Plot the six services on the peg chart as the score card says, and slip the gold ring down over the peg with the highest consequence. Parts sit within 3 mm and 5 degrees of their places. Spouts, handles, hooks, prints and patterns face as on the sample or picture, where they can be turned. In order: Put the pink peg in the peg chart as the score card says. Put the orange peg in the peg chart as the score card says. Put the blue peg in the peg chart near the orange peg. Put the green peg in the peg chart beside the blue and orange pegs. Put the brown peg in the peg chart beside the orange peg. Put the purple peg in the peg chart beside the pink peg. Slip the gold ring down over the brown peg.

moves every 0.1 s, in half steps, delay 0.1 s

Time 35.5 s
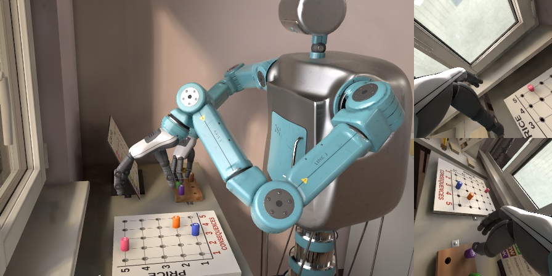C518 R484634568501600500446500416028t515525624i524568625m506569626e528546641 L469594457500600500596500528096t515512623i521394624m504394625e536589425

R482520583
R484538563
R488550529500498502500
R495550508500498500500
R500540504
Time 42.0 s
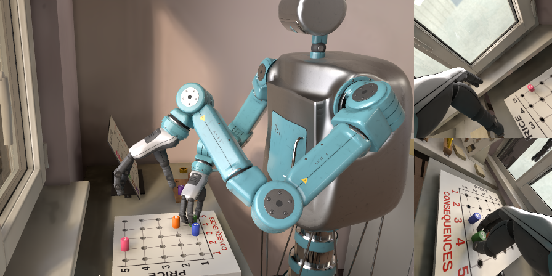C518 R494646517500600500446499416028t515525624i525567625m507568626e532608605 L469594457500600500596500528096t515512623i521394624m504394625e536589425

R499434518i499501500
R496444550
R496466584
R495486606
R494496612
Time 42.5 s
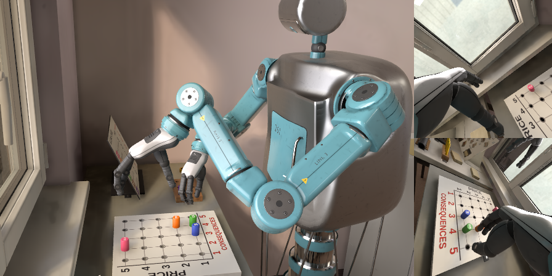C518 R493634533499600499446499416029t515525624i524568625m507569626e531596621 L469594457500600500596500528096t515512623i521394624m504394625e536589425

R494500614
R494500612
R495500598
R494500582502500500500
R493500570
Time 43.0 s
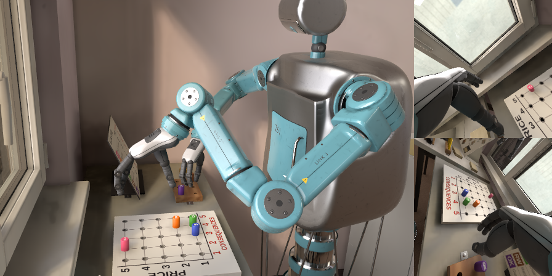C518 R492634560499600500445499416029t515525624i524568625m507569626e533559642 L469594457500600500596500528096t515512623i521394624m504394625e536589425

R494500578e439334484 Le500502500
R497500592500498498500
R496498610
R498500614
R496510606
